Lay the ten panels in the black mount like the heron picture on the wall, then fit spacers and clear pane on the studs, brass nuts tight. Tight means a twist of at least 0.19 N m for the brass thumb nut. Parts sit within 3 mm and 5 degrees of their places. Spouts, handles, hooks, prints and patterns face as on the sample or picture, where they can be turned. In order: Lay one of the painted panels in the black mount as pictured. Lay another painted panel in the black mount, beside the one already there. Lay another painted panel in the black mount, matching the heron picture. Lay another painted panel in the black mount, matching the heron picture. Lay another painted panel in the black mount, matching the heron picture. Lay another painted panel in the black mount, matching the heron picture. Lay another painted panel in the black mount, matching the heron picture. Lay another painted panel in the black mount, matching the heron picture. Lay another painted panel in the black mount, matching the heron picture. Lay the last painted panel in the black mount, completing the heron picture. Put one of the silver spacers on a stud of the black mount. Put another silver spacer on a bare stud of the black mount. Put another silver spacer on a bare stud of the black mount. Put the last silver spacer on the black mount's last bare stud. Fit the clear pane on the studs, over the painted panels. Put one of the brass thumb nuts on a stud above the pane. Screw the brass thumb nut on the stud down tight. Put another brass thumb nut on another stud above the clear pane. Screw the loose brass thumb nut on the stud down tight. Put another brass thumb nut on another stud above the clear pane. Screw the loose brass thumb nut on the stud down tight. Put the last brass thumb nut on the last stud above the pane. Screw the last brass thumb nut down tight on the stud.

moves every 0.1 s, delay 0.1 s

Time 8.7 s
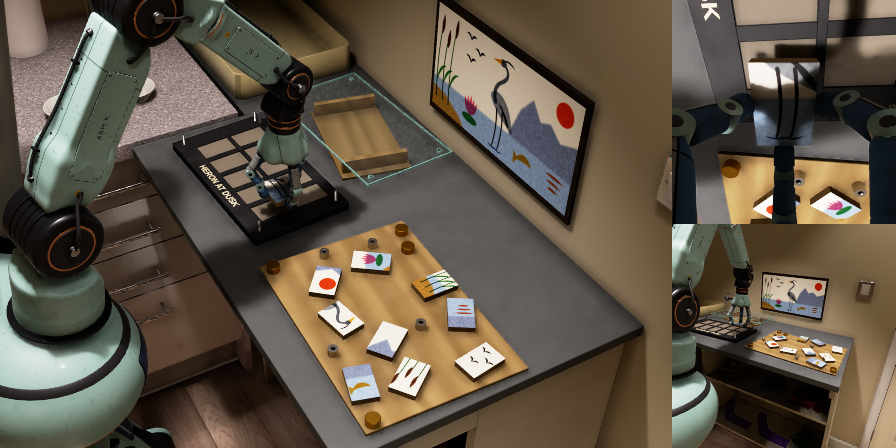C540 R473776601495600501599505490047t500467647i529516647m476514646e428657555

R476500528500542501500
R477500528501542500500i492491497m502497500
R476499527501542500500
R475499527501542501500
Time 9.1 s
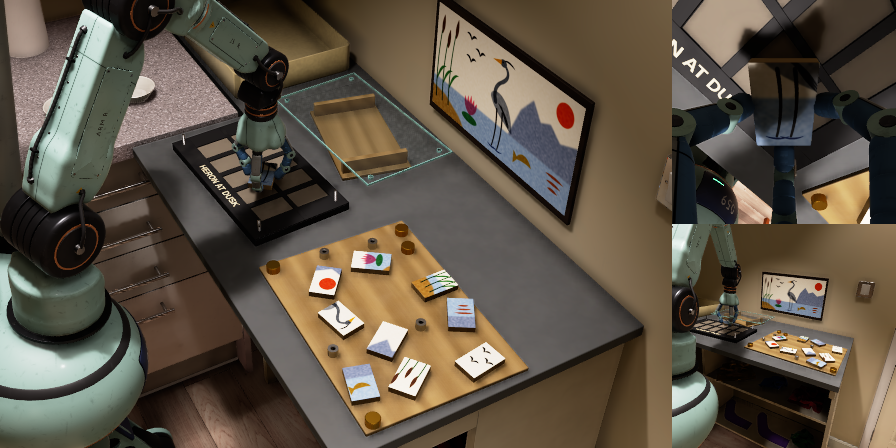C540 R461776615497600506569506427047t500467647i529516647m476514646e423656560

R476501527501542500500
R477505526501540500500
R480509524501536500500
R487513515501524500500
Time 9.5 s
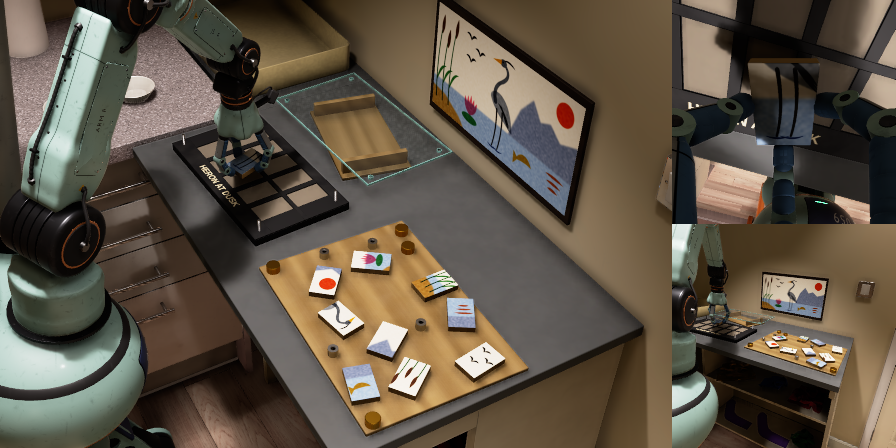C540 R452777625500600508523508403047t500467647i529516647m476513646e421657563

R494515506501511500500
R498510502
hold
R500500500
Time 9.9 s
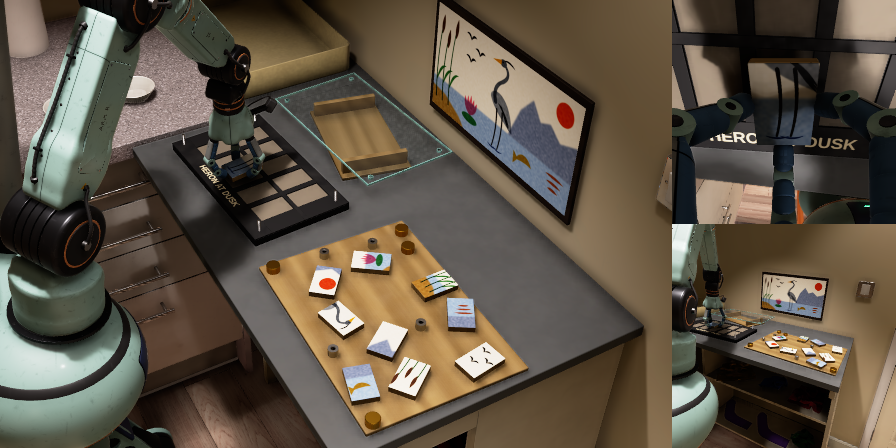C540 R449782629501600509507508401047t500467647i529516647m476513646e421659568

hold
R500501500
R501506502501502500500
R501510503501503501500
R501510502
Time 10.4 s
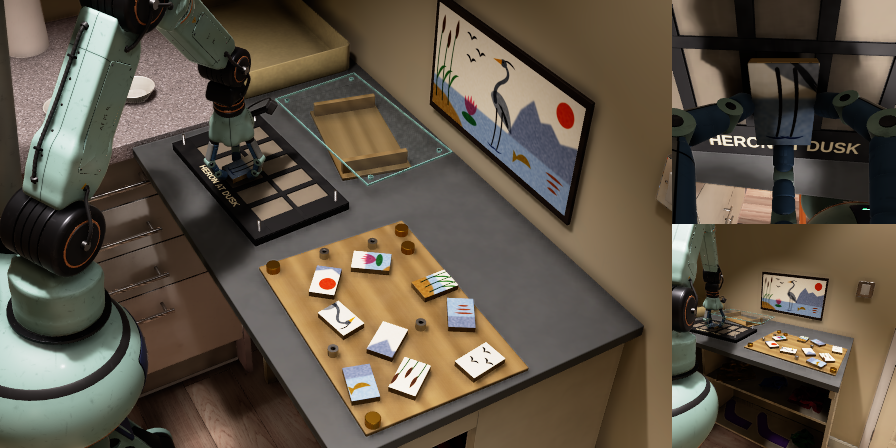C540 R449784629501600509505509401047t500467647i529516647m476513646e421660568

R500507501500501500500
R499504500
R499502499
R500501498
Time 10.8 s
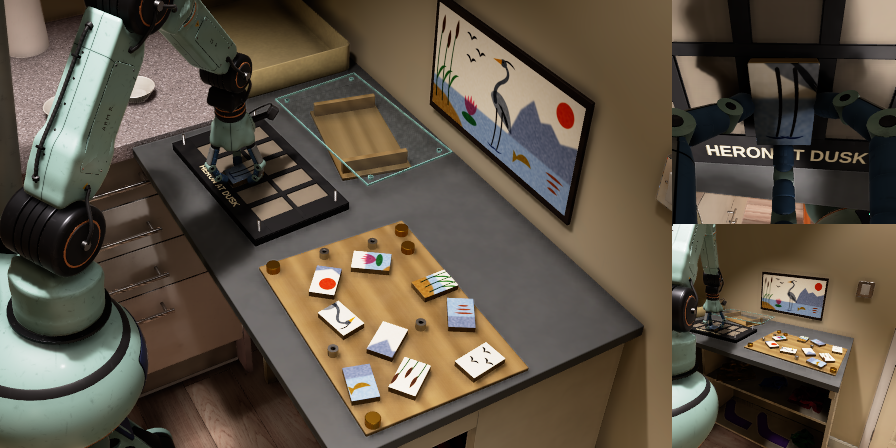C540 R449786629501600509504509401047t500467647i529516647m476513646e422661570

R499500498
R499500498
hold
hold
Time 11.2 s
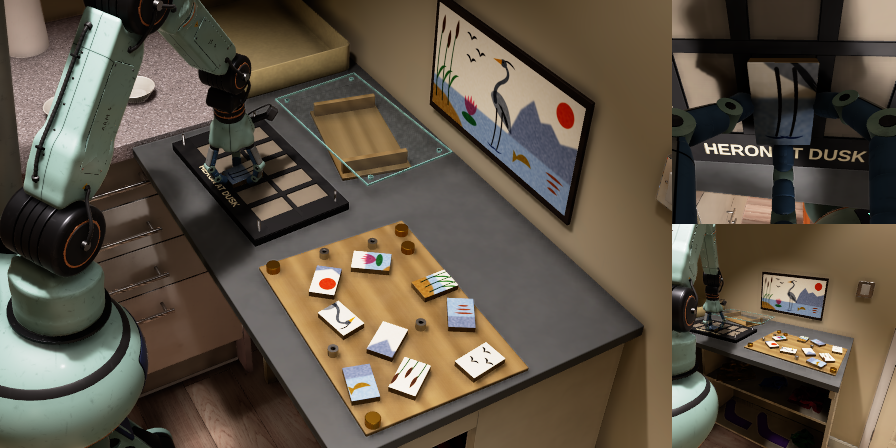C540 R449786629501600509504509401046t500467647i529516647m476513646e422661570

hold
Rt500505499i496496499m501499499
Rt500499500i499500500m501500500
Rt500498500i502501500m498501500
Rt500496500i504502500m496502500
Rm497502500
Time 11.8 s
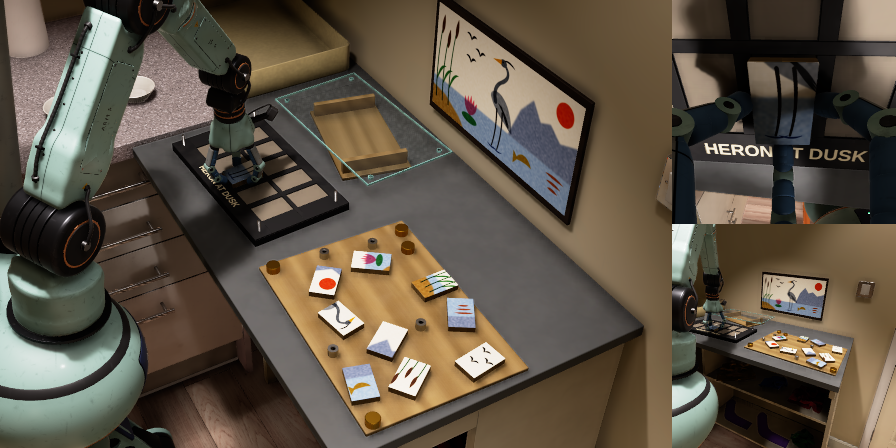C540 R449786629501600509504509401050t500464647i530517647m475514646e422661570

hold
Rt500501500
hold
R501496500499500500500
R501488500497500500500i502501500
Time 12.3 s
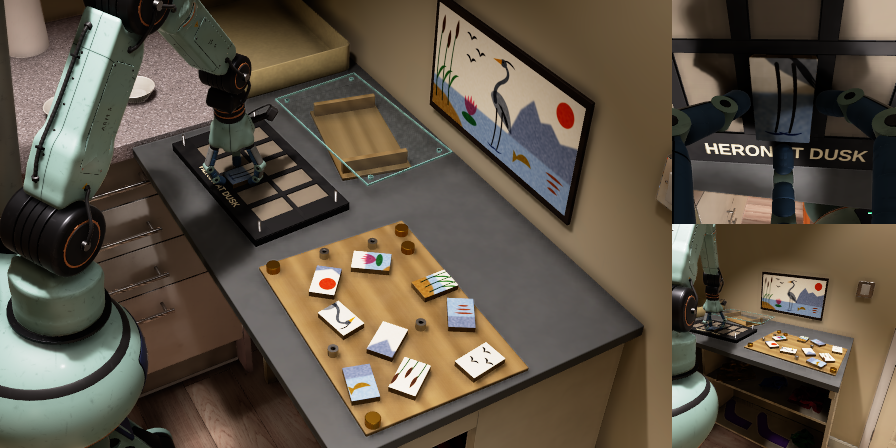C540 R449786629501600509504509401054t500463647i532518647m473515646e422661570

R505479491495497500500i499500500m496502500
R511474475493493501500t500501500m496503500
R518478459494490501500
R523489448497487500500
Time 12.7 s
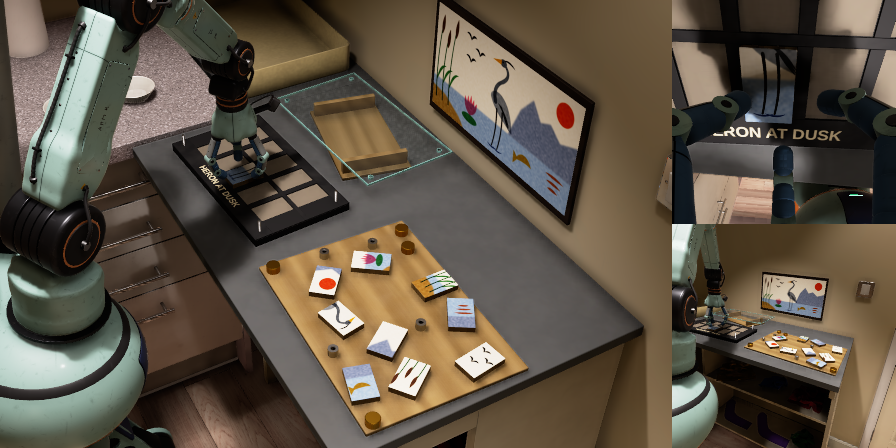C540 R453777621500600502511502401056t500464647i532518647m470517646e421656562

R525498443499486500500
R526500442500485500500
R526500442500485500500
R526500441499485500500
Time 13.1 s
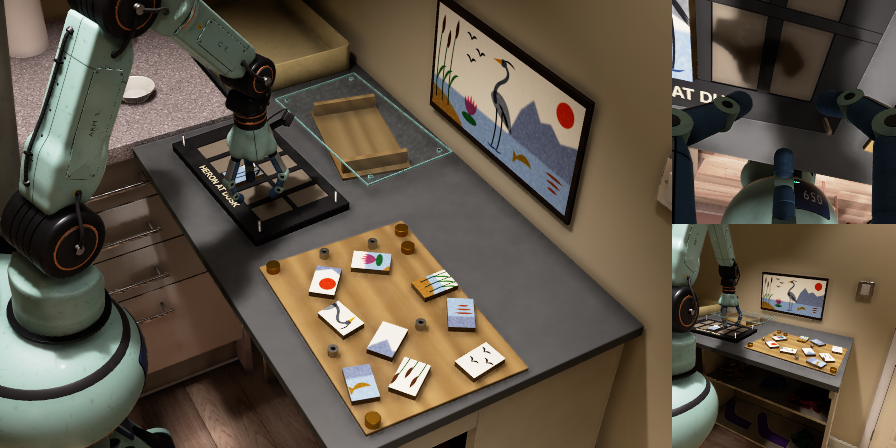C540 R464775597500600501532501405056t500464647i531518647m469518646e421652550

R526501442499485500500
R526500441499485500500
R526500441499485499500
R526500441500485499500
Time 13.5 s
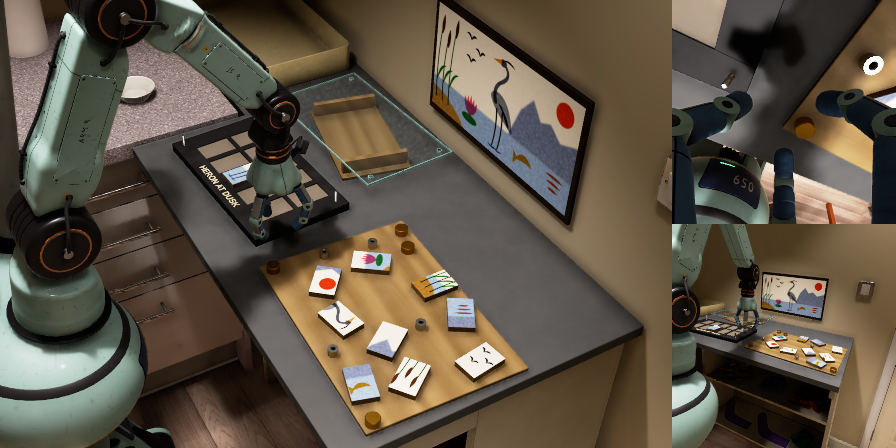C540 R475775571499600501552501415056t500464647i531518647m469518646e422651541

R526501442500485500500
R527501441499485500500
R527501442499485499500
R527500442499485499500
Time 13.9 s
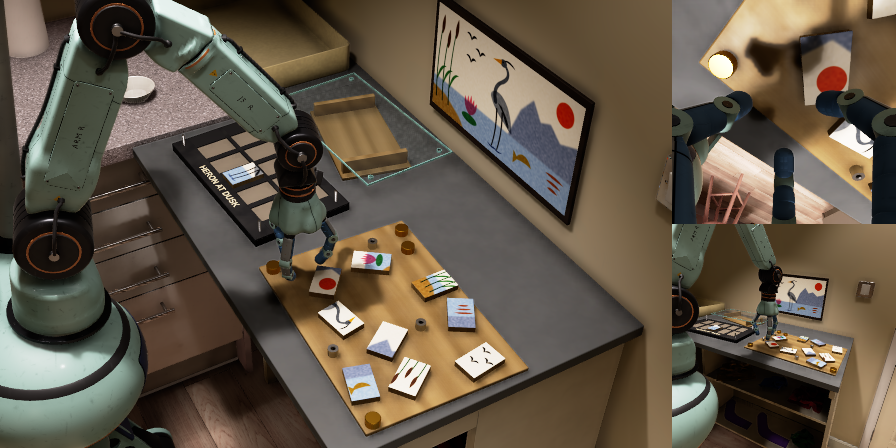C540 R486776545499600501570501429056t500464647i531518647m469518646e427652535

R526500442499485500500
R526501440499485500500
R527501441499485499500
R528501441499485499500
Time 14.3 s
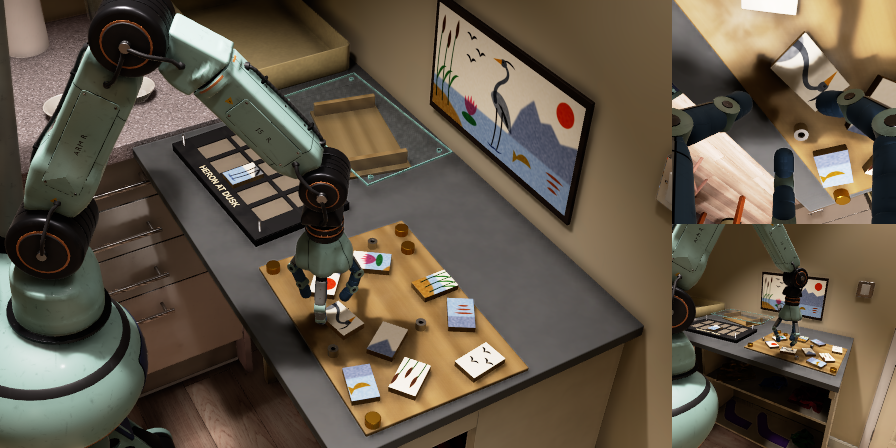C540 R495775523499600501583501444056t500464647i531518647m469518646e432654529

R526503443499485500500
R524507446499486500500
R519512458499490499500
R511516477499495499500
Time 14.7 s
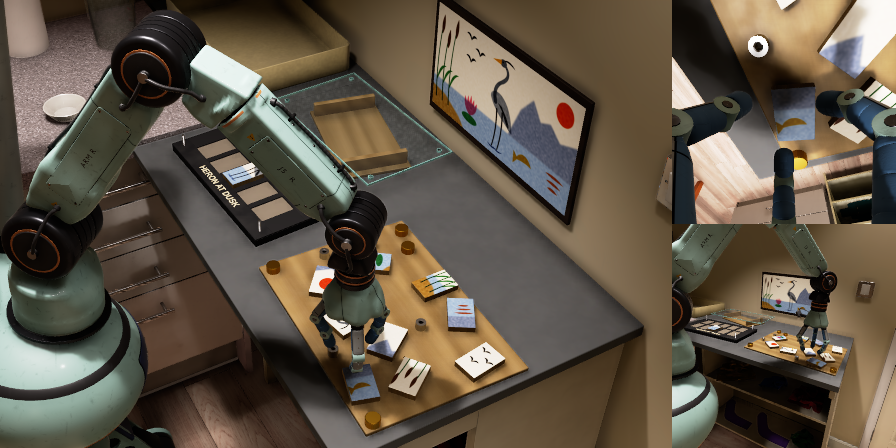C540 R507777496499600501594501465056t500464647i531518647m469518646e444662517

R505514492499498500500
R502507498
hold
hold
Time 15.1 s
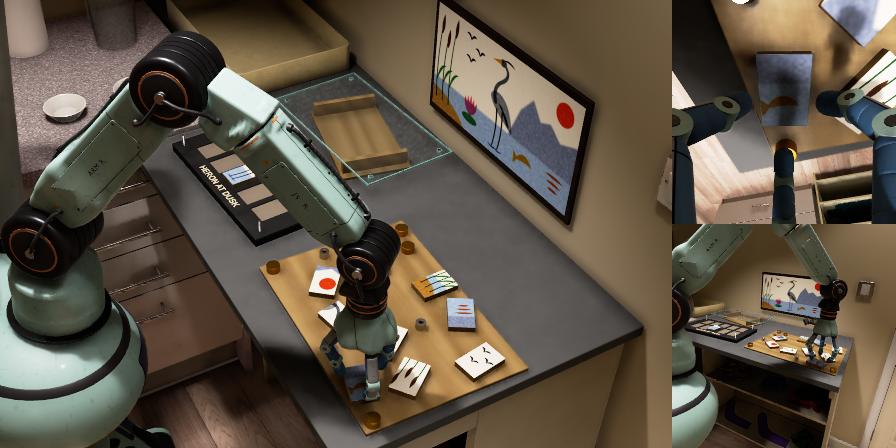C540 R509782492499600500595500468056t500464647i531518647m469518646e447664515

hold
R500504501500499499500
R500508501
R500509500
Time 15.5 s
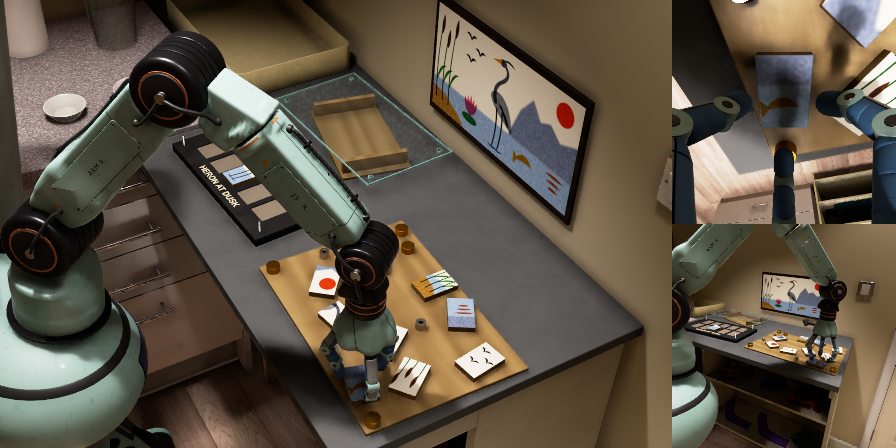C540 R509783492500600500595500469056t500464647i531518647m469518646e447664515

R500509500
R500506500500499500500
hold
hold
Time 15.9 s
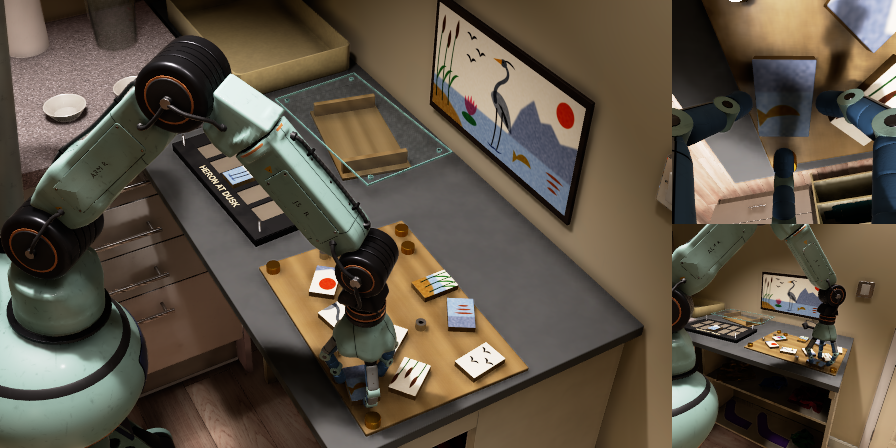C540 R509786492500600500595500470056t500464647i531518647m469518646e449666515

hold
R500502500
R500504500
R500505500500501500500
R500505500
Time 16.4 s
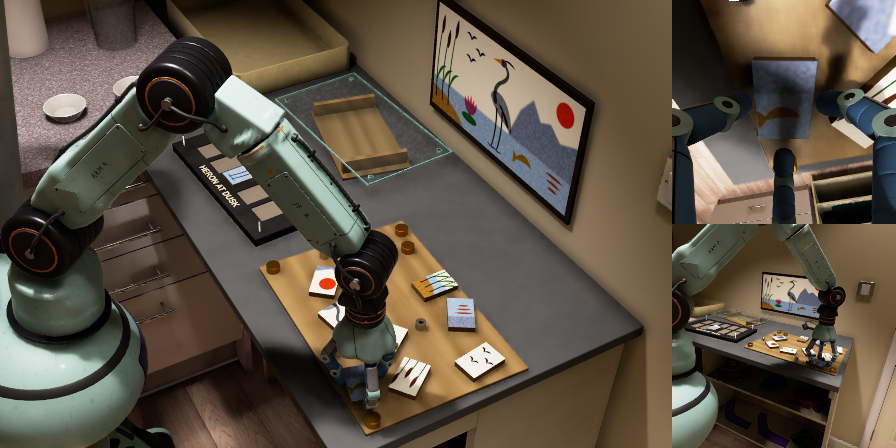C540 R509787492500600500595500470056t500464647i531518647m469518646e449666515

R500505500
R500504500
R500503500
hold
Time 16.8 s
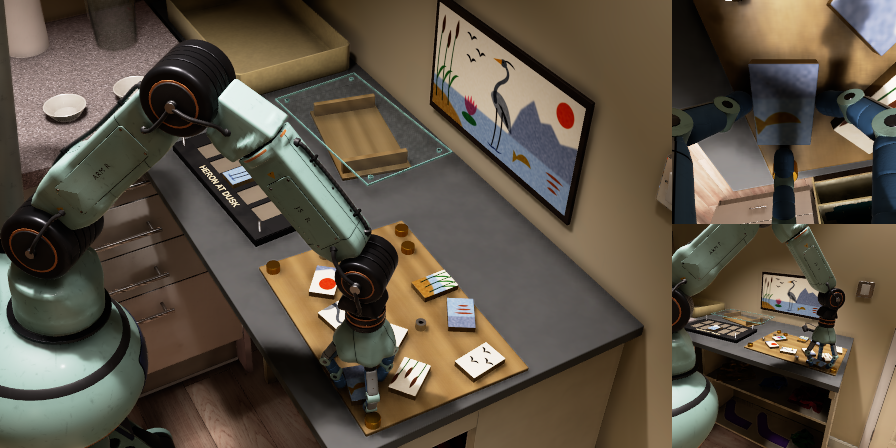C540 R510789492500600500595500469056t500464647i531518647m469518646e450667514

hold
hold
Rt500513500i489494500m510494500
hold
Rt500503499i499499500m510494500
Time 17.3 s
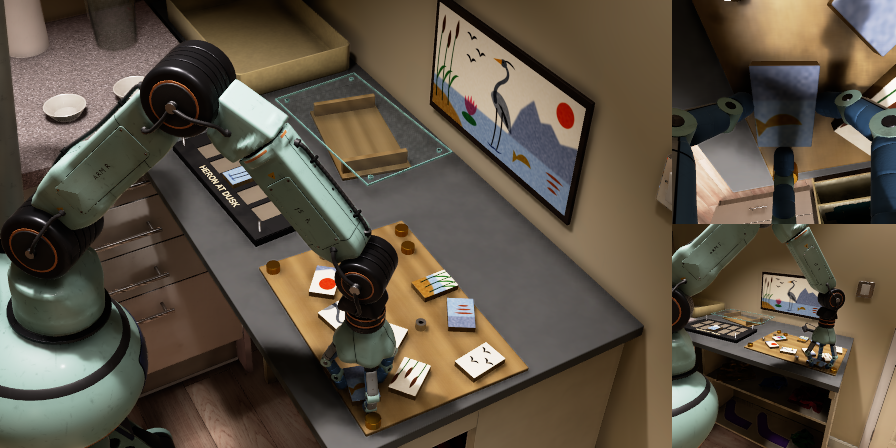C540 R509789492500600500595499469048t500469648i529518648m474515647e450667514

Rt500504497i496495497m501500498
Rt500507496i490491495m505497497
Rm503499498
Rm504498498
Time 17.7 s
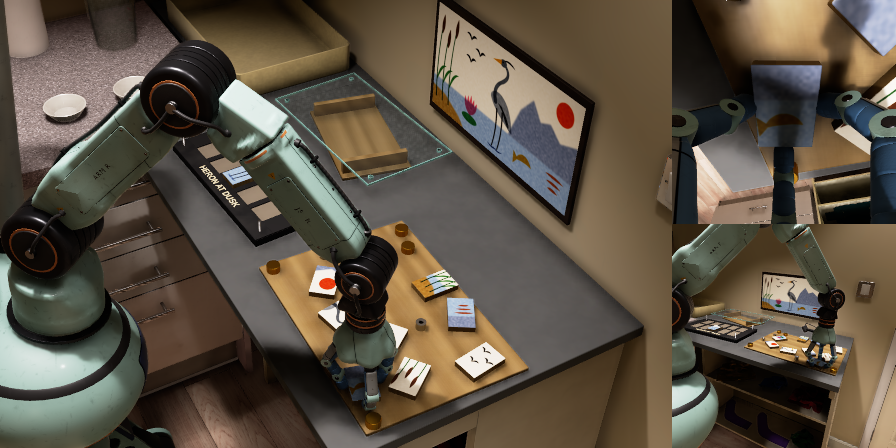C540 R510789492500600500595500469047t500468647i529518647m475514646e450667514

Ri491492497
hold
Rm504499499
hold
R500496500
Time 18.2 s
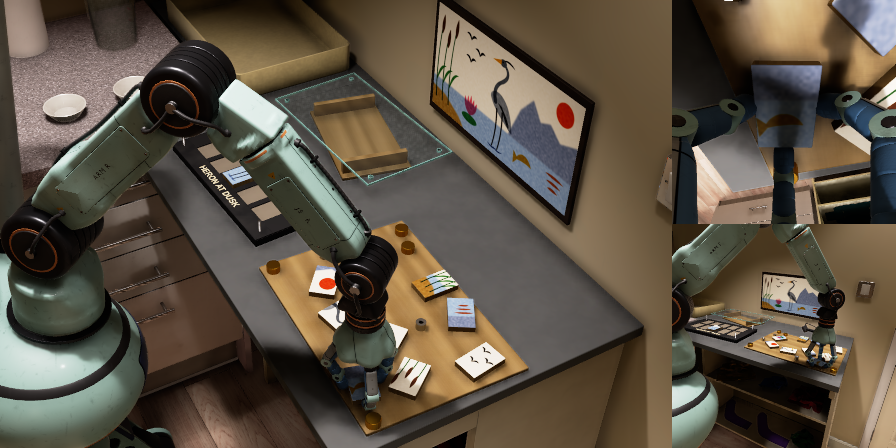C540 R510789492500600500595500469047t500469647i529518647m475514646e450667514

R500488500i492491497
R498477505500501500500
R494466515501504501500
R488469529501508501500
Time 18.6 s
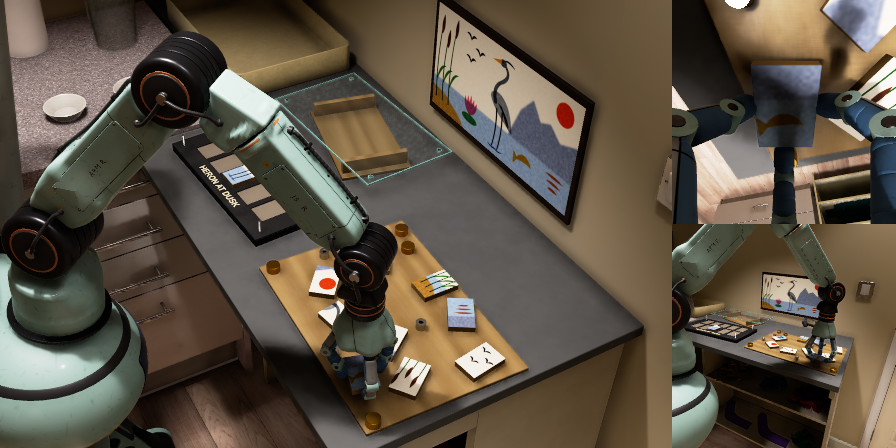C540 R509782494500600500595500468047t500469647i529518647m475515646e447665516

R482483544500512501500
R478494553500515502500
R477499555501516502500
R477500556502516501500i492491496m503500499
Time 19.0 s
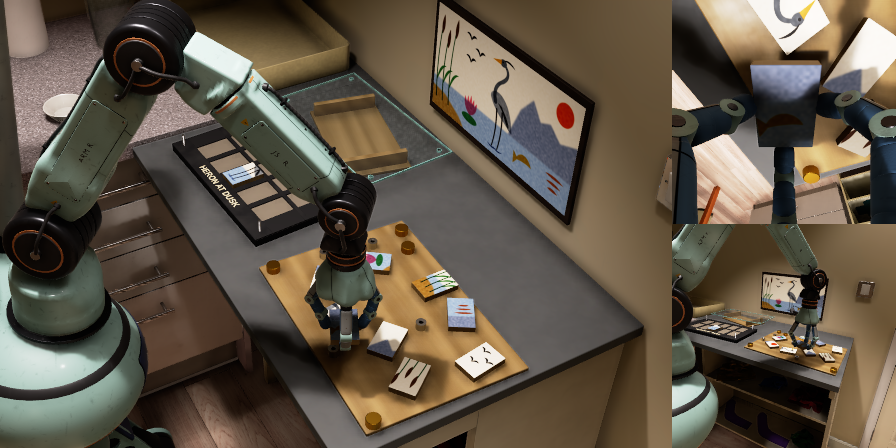C540 R501775513499600500587501450047t500469647i529518647m475515646e438657524

R477500556502515501500
R476500555502515501500
R477500555502516501500
R477500556502516501500
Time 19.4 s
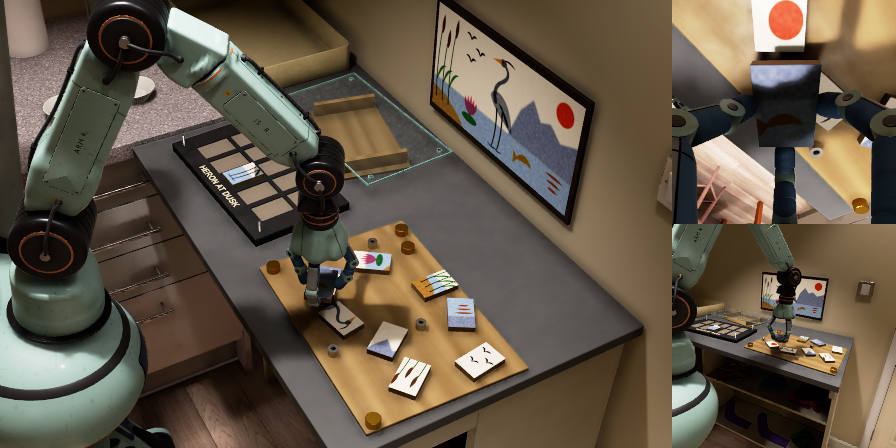C540 R489775541498600503571503429047t500469647i530517646m475515645e428652534

R477500556502515501500
R477500555502515501500
R477500556502516501500
R477500556502516501500i491491497m502500500
